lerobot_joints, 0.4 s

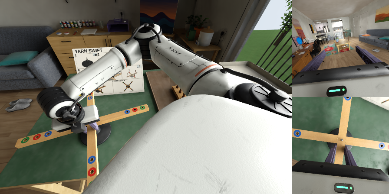R joints 96 30 -107 110 -106 83 116, 466 -147 88, 24 -18 -95, -57 -82 1, 31. L joints -42 19 134 102 -67 89 -39, 2 657 388, 90 42 -7, 42 -91 0, 128. Torso joints 345. Base. Head -55 44. Camera 117 -67 538, 41 -59 -69, -82 -57 0
{"right_j1.pos": 96.0, "right_j2.pos": 30.3, "right_j3.pos": -107.2, "right_j4.pos": 109.6, "right_j5.pos": -105.7, "right_j6.pos": 82.8, "right_j7.pos": 116.3, "right_grip.pos": 25, "left_j1.pos": -42.5, "left_j2.pos": 19.4, "left_j3.pos": 133.6, "left_j4.pos": 101.7, "left_j5.pos": -67.0, "left_j6.pos": 89.4, "left_j7.pos": -39.5, "left_grip.pos": 100, "t1.pos": 345.2, "forward.pos": 0.0, "left.pos": 0.0, "turn_left.pos": 0.0, "pan.pos": -55.0, "tilt.pos": 44.0}

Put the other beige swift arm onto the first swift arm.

{"right_j1.pos": 96.0, "right_j2.pos": 30.2, "right_j3.pos": -107.3, "right_j4.pos": 109.7, "right_j5.pos": -105.8, "right_j6.pos": 82.9, "right_j7.pos": 116.4, "right_grip.pos": 35, "left_j1.pos": -42.5, "left_j2.pos": 19.4, "left_j3.pos": 133.6, "left_j4.pos": 101.7, "left_j5.pos": -67.0, "left_j6.pos": 89.4, "left_j7.pos": -39.5, "left_grip.pos": 100, "t1.pos": 345.2, "forward.pos": 0.0, "left.pos": 0.0, "turn_left.pos": 0.0, "pan.pos": -54.9, "tilt.pos": 44.0}
